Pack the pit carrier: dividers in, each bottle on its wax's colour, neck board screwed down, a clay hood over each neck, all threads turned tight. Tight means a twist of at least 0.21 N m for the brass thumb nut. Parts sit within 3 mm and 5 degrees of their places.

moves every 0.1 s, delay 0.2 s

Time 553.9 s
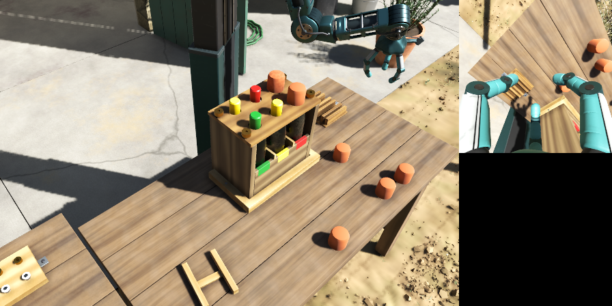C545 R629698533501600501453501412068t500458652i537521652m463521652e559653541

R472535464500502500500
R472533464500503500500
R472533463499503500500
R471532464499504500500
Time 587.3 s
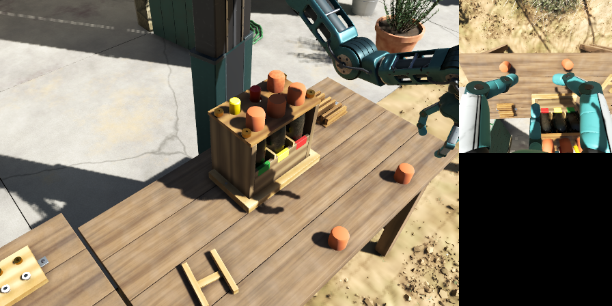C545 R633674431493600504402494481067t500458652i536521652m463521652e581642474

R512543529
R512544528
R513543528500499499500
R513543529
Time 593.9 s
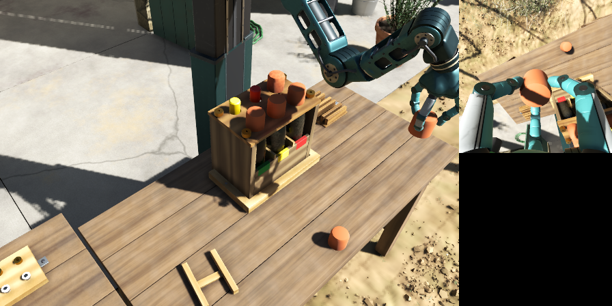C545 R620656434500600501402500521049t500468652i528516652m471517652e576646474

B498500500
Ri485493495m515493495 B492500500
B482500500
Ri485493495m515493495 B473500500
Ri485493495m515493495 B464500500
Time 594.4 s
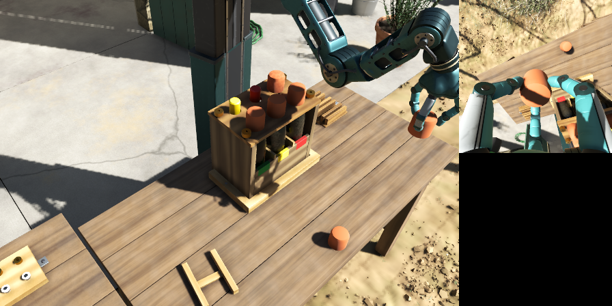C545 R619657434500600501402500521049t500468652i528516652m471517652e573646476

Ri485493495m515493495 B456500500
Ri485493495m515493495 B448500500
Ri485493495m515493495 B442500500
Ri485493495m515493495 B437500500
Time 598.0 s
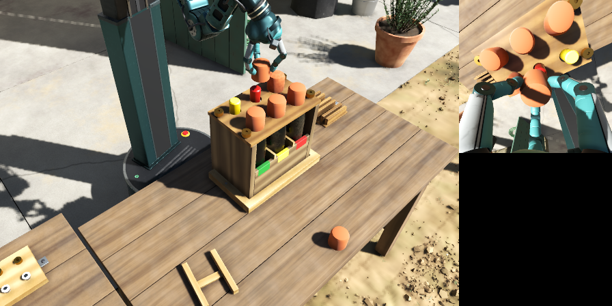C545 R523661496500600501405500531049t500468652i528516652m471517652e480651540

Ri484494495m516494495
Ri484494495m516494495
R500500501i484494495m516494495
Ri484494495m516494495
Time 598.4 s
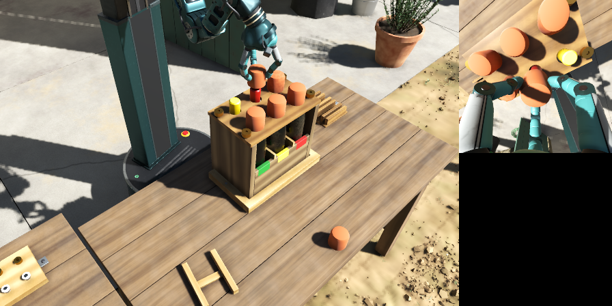C545 R521664496500600501405500532049t500468652i528516652m471517652e478653541

R501506501i484494495m516494495
R501513500i484494495m516494495
R501521500i484494495m516494495
R500525500i484494495m516494495
R500523501499500500500i484494495m516494495
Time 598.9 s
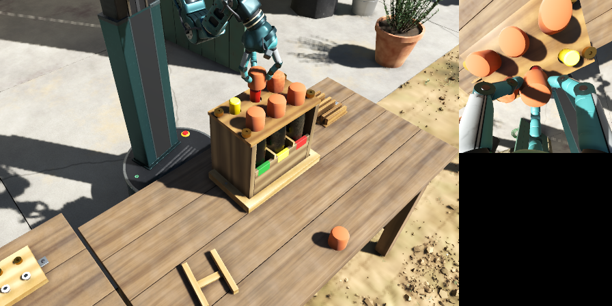C545 R522668496500600501405500532049t500468652i528516652m471517652e477655543

R499519500i484494495m516494495
R500514500i484494495m516494495
R500510500i484494495m516494495
Ri484494495m516494495
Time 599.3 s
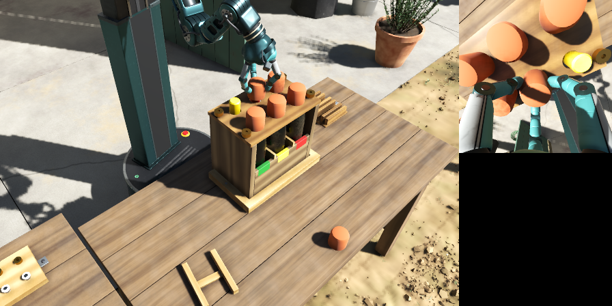C545 R521678496500600500405500532049t500468652i528516652m471517652e475659547

Ri484494495m516494495
Ri484494495m516494495
Ri484494495m516494495
R500500500t500508497i487495496m513495496
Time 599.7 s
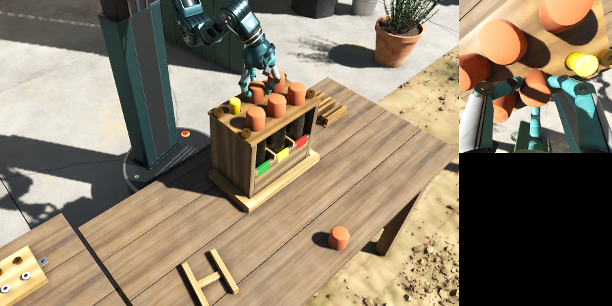C545 R522679496500600500405500532049t500468652i528516652m471517652e475659547

Rt500503499i495498499m505498499
Rt500499500i501500500m499500500
Rt500499500m499501500
Rt500498500i502501500m498501500
Rt500498500i502501500m498501500
Rt500497500i503502500m497502500
Rm498501500
Rt500498500
hold
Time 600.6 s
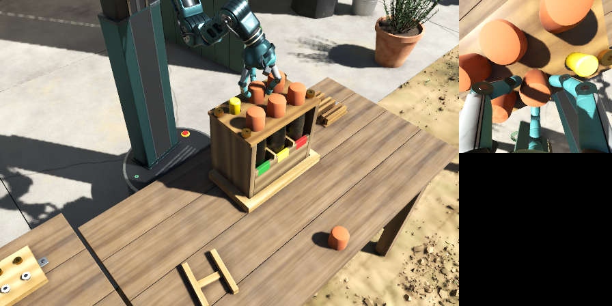C545 R522679496500600500405500532057t500464652i532518653m467519652e475659547

Rt500499500
hold
R500499501
R500495501
R500489500
R500483500
R499480500t500498500i502501500m498501500
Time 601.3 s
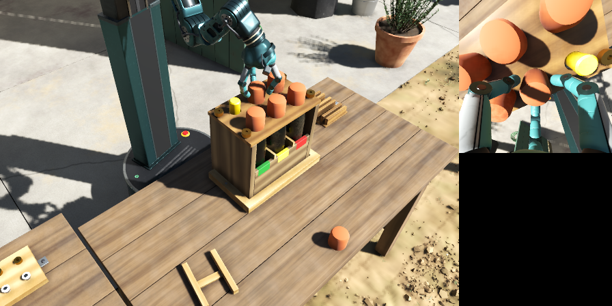C545 R522678496500600500405500532060t500462652i533519653m467519652e475659546

R499482500t500496500i503502500m497502500
R500487500
R500493500
R500497500
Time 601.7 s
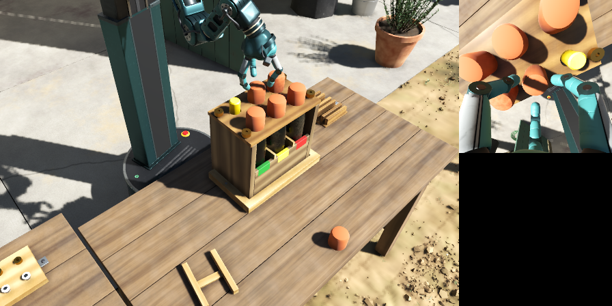C545 R521671496501600500405501532064t500459652i535520653m465520652e477656544

hold
hold
hold
R500496500e501495500
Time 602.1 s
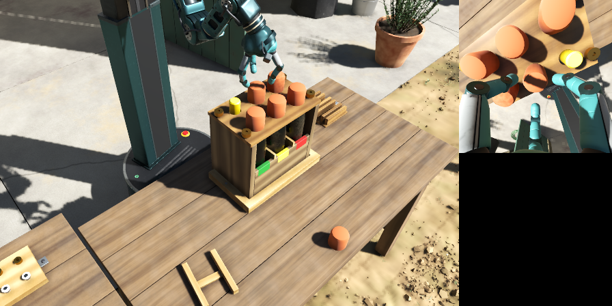C545 R521669496500600500405501532067t500458652i536521653m464521652e477655543

R500488500e501487500
R500480500e501480499
R500477500e501477499
R500479500e500478500
R500485500e500483501
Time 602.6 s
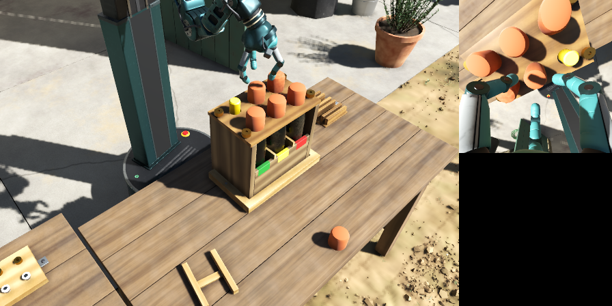C545 R521663496500600500405500532067t500458652i536521653m464521652e477648543

hold
hold
R500500500
hold
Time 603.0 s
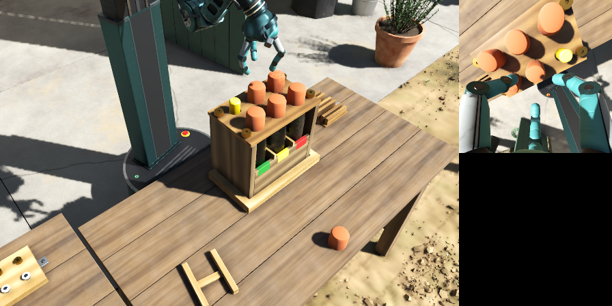C545 R521658496500600500405500532067t500458652i536521653m464521652e477644543

hold
B501500500
B505500498
B514500493
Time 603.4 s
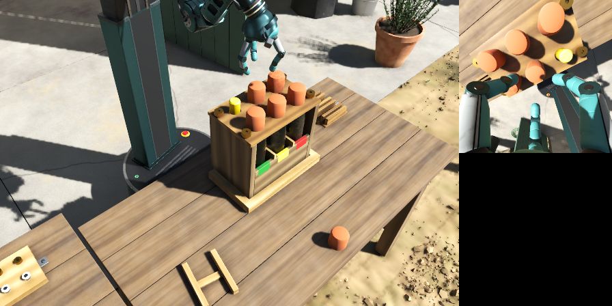C545 R521658496500600500405500532067t500458652i536521653m464521652e477644543

B524500488
B534500484
R504503497501500501500 B542499480
B550499476
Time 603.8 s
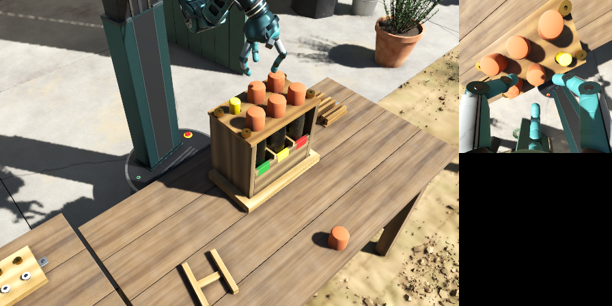C545 R524658490501600499406501534067t500458652i536521653m464521652e483644537

B556499474
R500500499 B561498473
B565498469
B569498469
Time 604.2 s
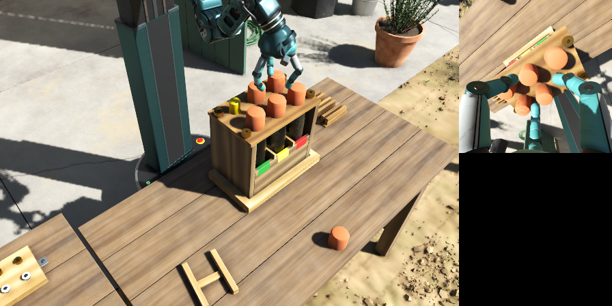C545 R534658470500600500409500541067t500458652i536521653m464521652e496644518

B571498469
B571498467
B570498467
B568498469
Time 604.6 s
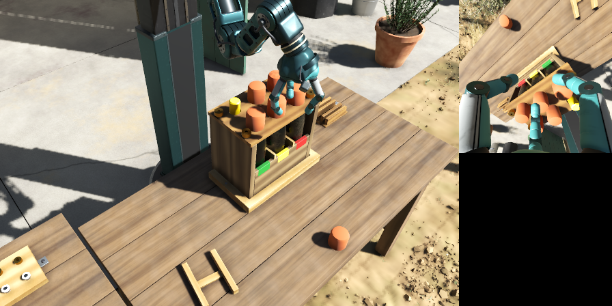C545 R544658443500600500413500549067t500458652i536521653m464521652e511644494

B564498471
B559498473
B553498476
B546499480
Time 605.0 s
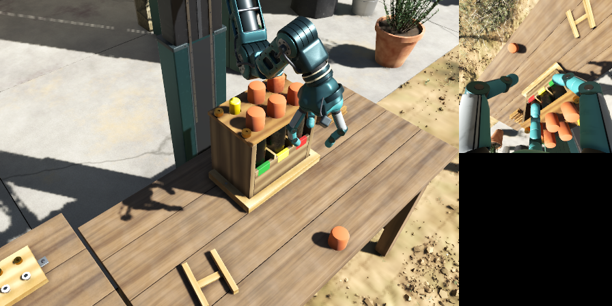C545 R551658415500600500418500557067t500458652i536521653m464521652e522644470

B538499484
B529499488
B519499491
B510500497
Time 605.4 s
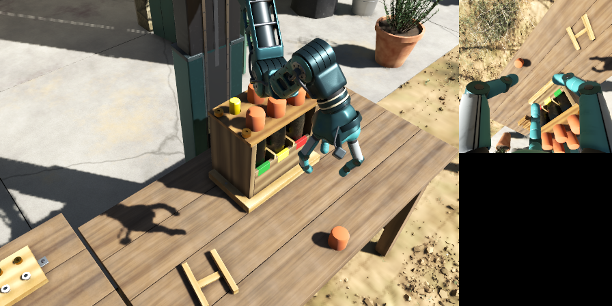C545 R554659397500600501422500562067t500458652i536521653m464521652e528644455

R499498503
hold
hold
hold
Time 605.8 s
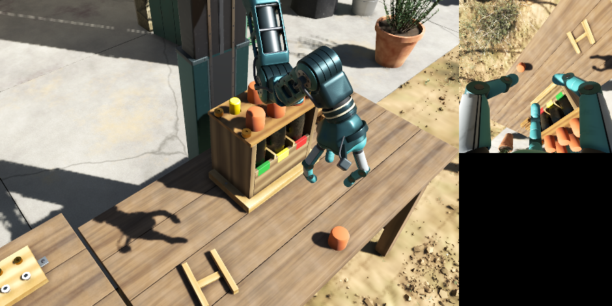C545 R555658394500600500422500563067t500458652i536521653m464521652e530644453

hold
hold
hold
hold
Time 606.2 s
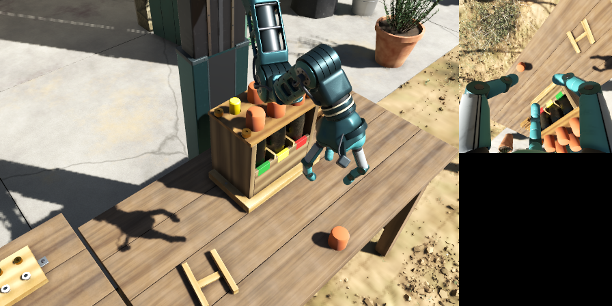C545 R555658394500600500422500563067t500458652i536521653m464521652e530644453

R503508502501501500500
R508518502501502500500
R514531503502503500500
R517539504503504501500
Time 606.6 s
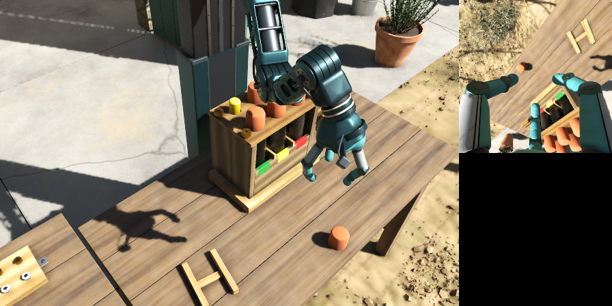C545 R556660394500600501423499563067t500458652i536521653m464521652e530645455

R519546504504504502500
R519548503504504502500
R519549503504503502500
R519549502504502502500
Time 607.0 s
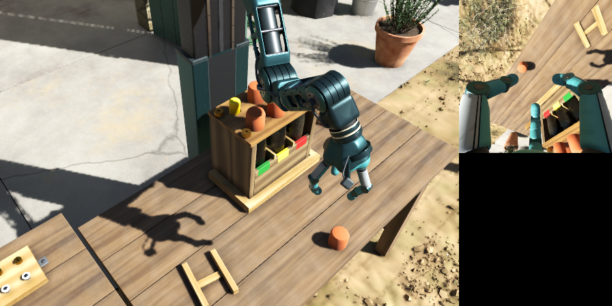C545 R563678396498600506426494567067t500458652i536521653m464521652e533649460

R518549501504502503500
R519549501504502503500
R519548502504502502500
R519548506503502501500
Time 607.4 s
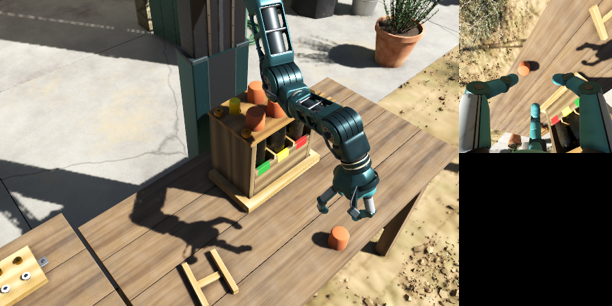C545 R571699397494599513429487569067t500458652i536521653m464521652e537649461

R517546512498503500500
R515543518494503498500
R511538525490503496500
R508532526488503495500
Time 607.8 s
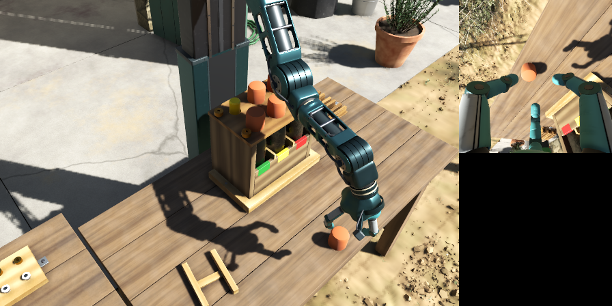C545 R578719400493599515432484572067t500458652i536521653m464521652e540649464

R504525520490503496500
R502517511494501497500
R501509504497500498500
hold
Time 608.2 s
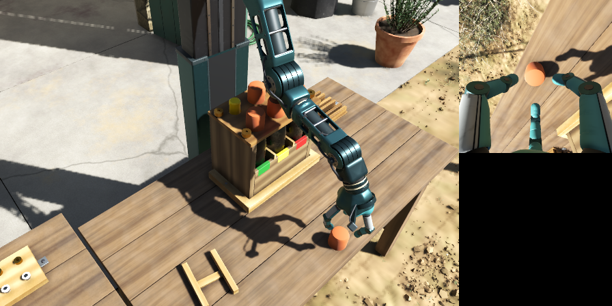C545 R581731409499600501434498575067t500458652i536521653m464521652e537658477

hold
hold
R499509501
R499520500
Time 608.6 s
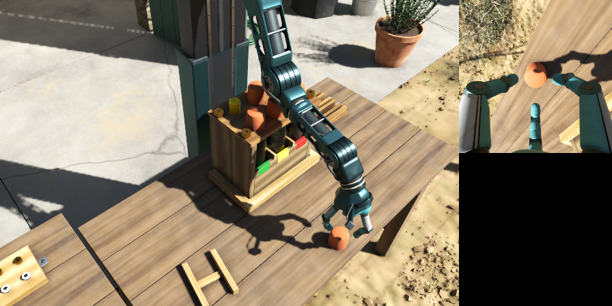C545 R581733409500600500434500575067t500458652i536521653m464521652e536659477

R500527500
R501527499t500503500i497498500m502499500
R500524500i496498499m503498499
R500519500t500506499i492495498m508495498
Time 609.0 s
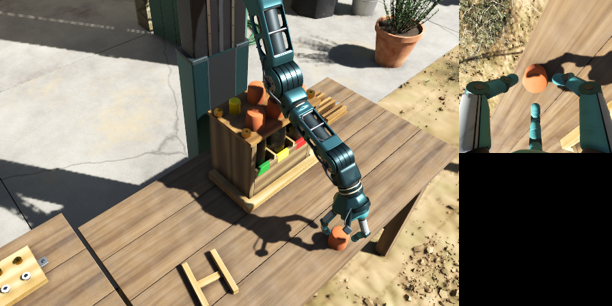C545 R581741410500600500434500575067t500458652i536521653m464521652e539656473

R500510500t500501500i499499500m501499500
R500503500t500504499i495497499m505497499
Rt500499501i503502501m498501501
Rt500502501i499499501m501499501
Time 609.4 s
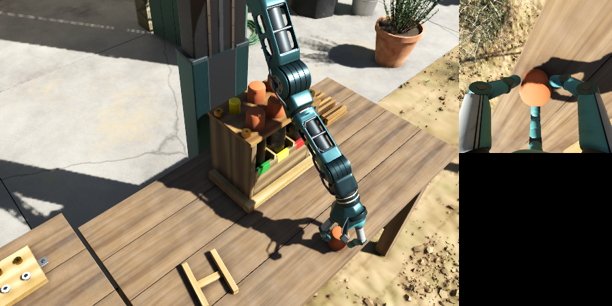C545 R581748409500600500434500575056t500462652i531518652m468518652e541653469

Rt500503501i497498501m499501501
Rt500505500i496498500
Rt500506500i495497500
Rt500506500i500500499
Rt500503499i496498499m504498499
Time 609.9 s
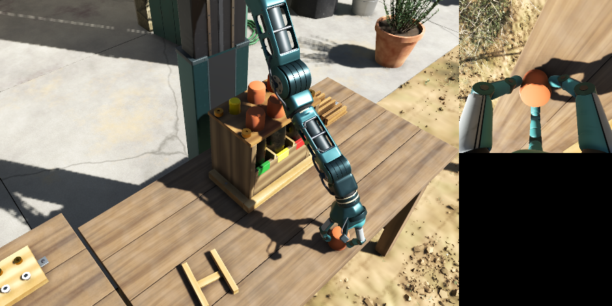C545 R581748409500600500434500575053t500466653i529517653m468518652e541653469

Rt500506497i490495496m509495497
Rt500509496i484491494m515492495
R500499500t500510496i484491494
R500492500
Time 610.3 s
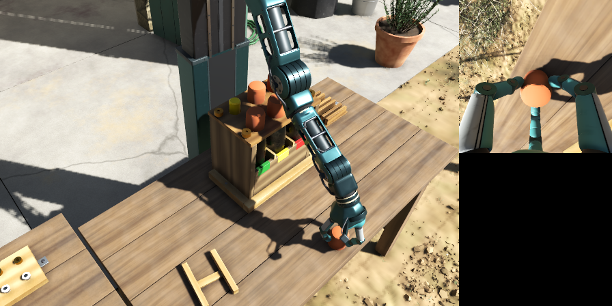C545 R581748409500600500434500575049t500469652i528516652m470518652e541653469

R500483500
R500473500m513493496
R500468501m513493496
R500472501
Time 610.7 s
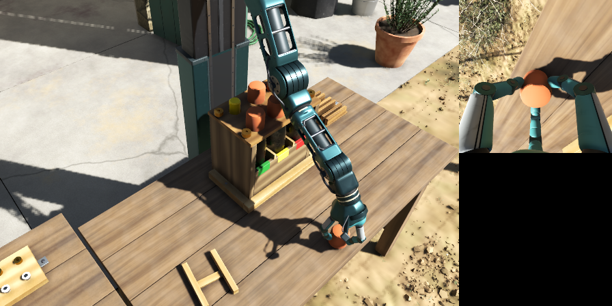C545 R581743409500600500434500575048t500469652i528516652m470517652e538657474

R500481500
R500490499
hold
hold
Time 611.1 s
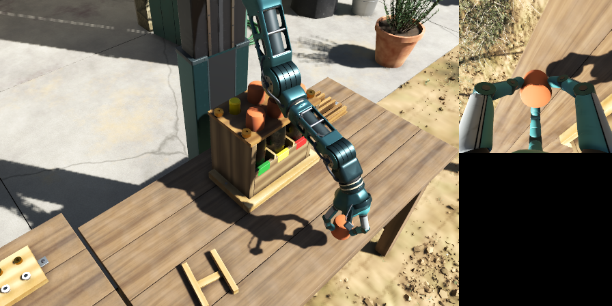C545 R581733410500600500434500575048t500469652i528516652m470517652e536659478

R501490497502498501500
R502478494504496502500m513494496
R505464488507492503500t500509497m514494496
R506456484509488503500m514494496
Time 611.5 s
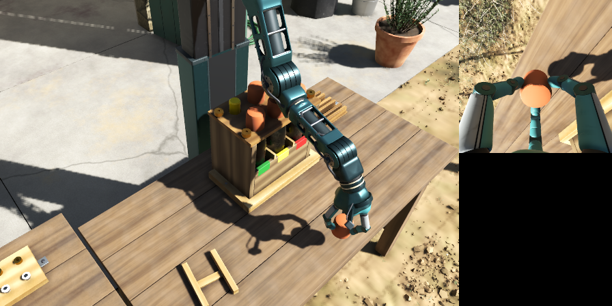C545 R581730409499600502433498574048t500469652i528516652m470517652e537658476

R507449482509486502500m514494496
R505447483508486501500m514494496
R504445485506486500500m514494496
R503444487504486499500m514494496
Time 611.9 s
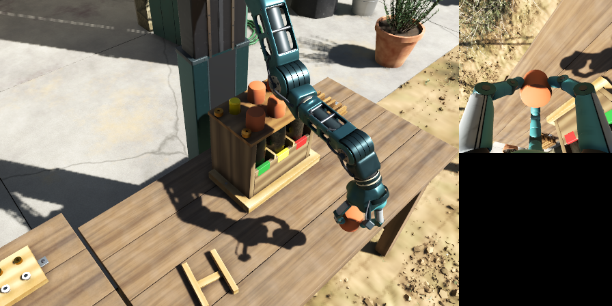C545 R584711403494599513422488561048t500469652i528516652m470517652e542648463

R501444489502487498500m514494496
R500444490501487498500m514495496
R498444492500487498500m514495496
R496445494499488498500m514495496
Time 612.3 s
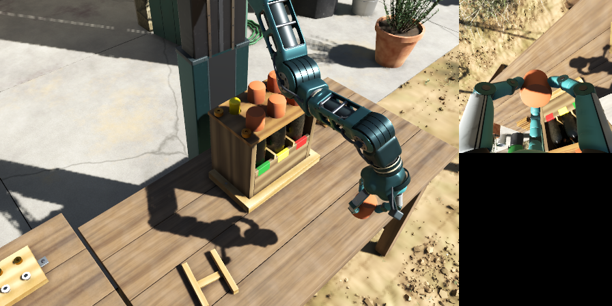C545 R585688398493599516411487543048t500469652i528516652m470517652e544639453

R494447496497489498500m514495496
R494451498497490499500m514495496
R494462500497493499500m514495495
R495475500498495500500m514495495
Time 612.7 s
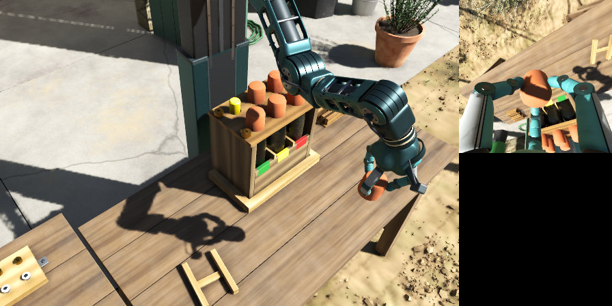C545 R583665395494599512404491527048t500469652i528516652m470517652e544632448

R498488500m514495496
R500496500m514495496
Rm514495496
Rm514495496
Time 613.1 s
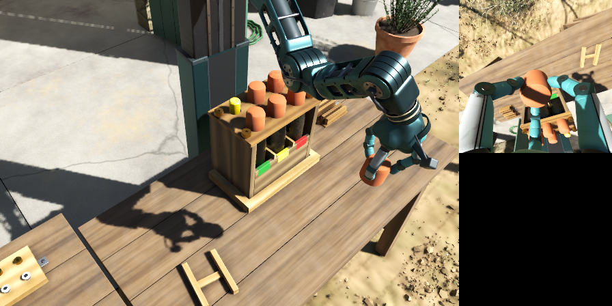C545 R581656395493599509403492521048t500469652i528516652m470517652e545630446

Rm514496496
Rm514496496
Rm514496496 B498500500
Rm514496496 B491500499
Rm514496496 B482500497
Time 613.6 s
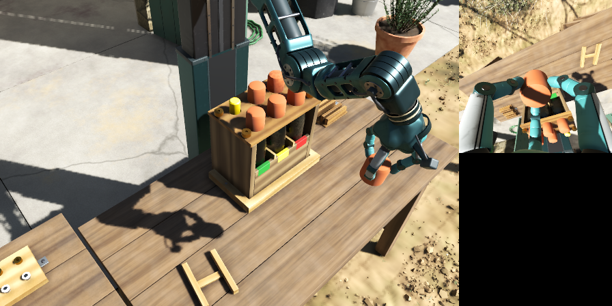C545 R581656395493599509403492522048t500469652i528516652m470517652e544630446

Ri484491494m514496496 B472500494
R497497504499500499500m514496496 B463500492
Ri485491494m514496496 B454500491
Rm514496496 B446501490
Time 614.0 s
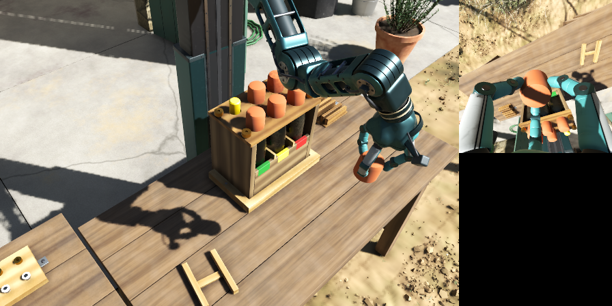C545 R576657401493599509403491523048t500469652i528516652m470517652e537630455

Rm514496496 B440501489
Rm514496496 B436501489
Rm514496496 B433501489
Ri485491494m514496496 B430501488
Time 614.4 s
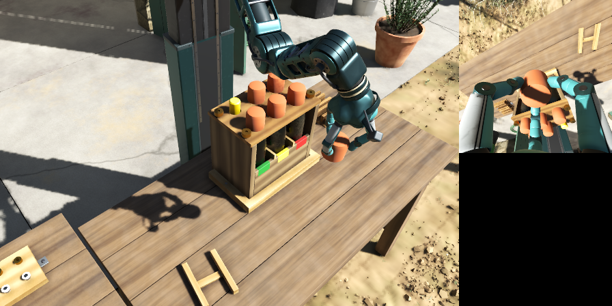C545 R558656418494599509404492526048t500469652i528516652m470517652e521630474

Ri485491494m514496496 B429501488
Ri485491494m514496496 B429501488
Ri485491494m514497496 B432501487
Ri485491494m514497496 B435501488
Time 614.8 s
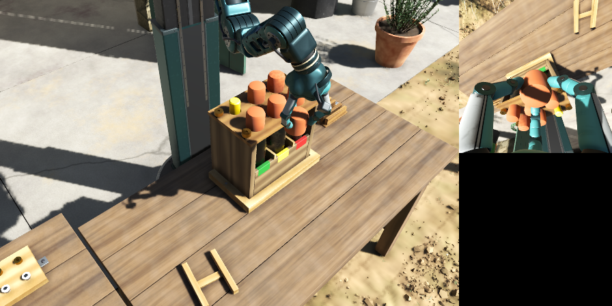C545 R537656441495599509405492529048t500469652i528516652m470517652e502630498

R501500499i485491494m514497496 B440501489
Ri485491494m514497496 B446500491
Ri485491494m514497496 B453500493
Ri485491494m514497496 B461500493
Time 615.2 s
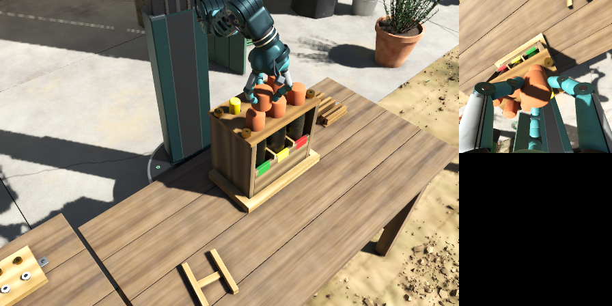C545 R519656463495599509406492533048t500469652i528516652m470517652e487630520

Ri485491494m514497496 B469500493
Ri485491494m514497496 B479500495
Ri485491494m514497496 B489500497
Ri485491494m514497496
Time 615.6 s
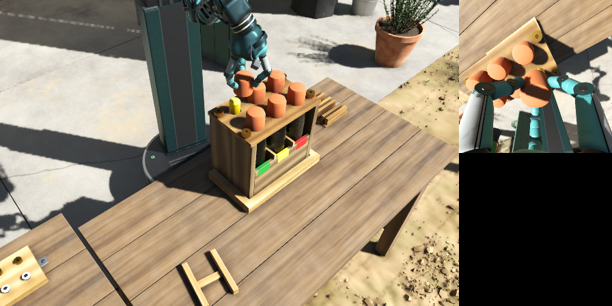C545 R509656476495599509406492534048t500469652i528516652m470517652e479630532

Ri485491494m514497496
Rt501508498i485491494m514497496
Ri485491494m514497496
Ri485490494m514497496
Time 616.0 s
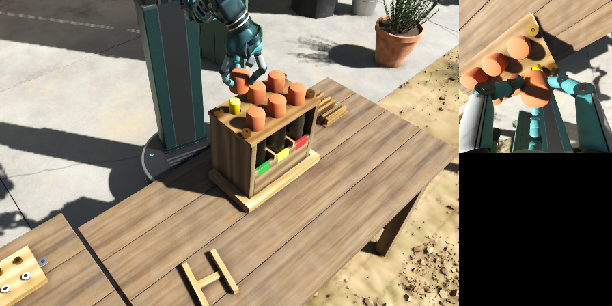C545 R508656476495599509406492535048t500469652i528516652m470517652e479630532

Ri484490494m514497496
Ri485490494m514498496
Ri485491494m514498496
Rm514498496
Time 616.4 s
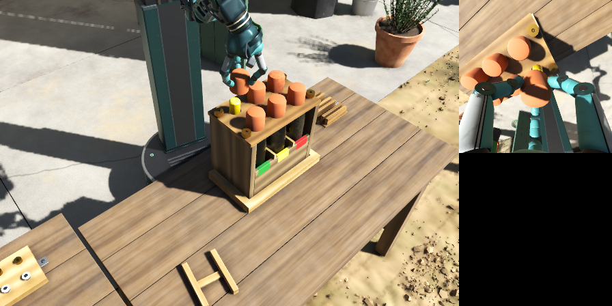C545 R508656477495599509406492535048t500469652i528516652m470517652e479630532

Ri485491494m514498496
R499500501i485491494m514498496
R496505505498499498500i485491494m514498496
R494511509495498497500i485491494m514498496
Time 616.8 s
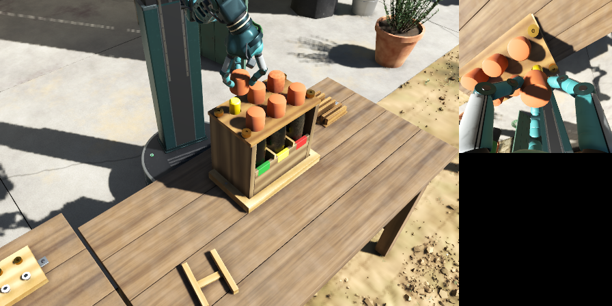C545 R508656476495599509406492535048t500469652i528516652m470517652e479630532

R493512511494498497500i485491494m514498496
R493510511495499498500i485491494m514498496
R495511508i485491494m514498496
R498513504499500500500i485491494m514498496
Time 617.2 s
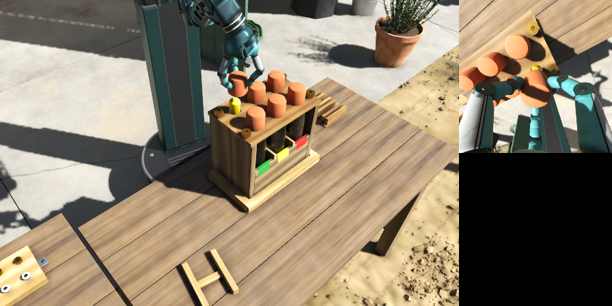C545 R506660480499600503406498533048t500469652i528516652m470517652e475639538

R500509501t501508497i485490494m514498496
R500504501t501508497i485490494m514498496
R500500500i485490494m514498496
Ri486491494m514498496
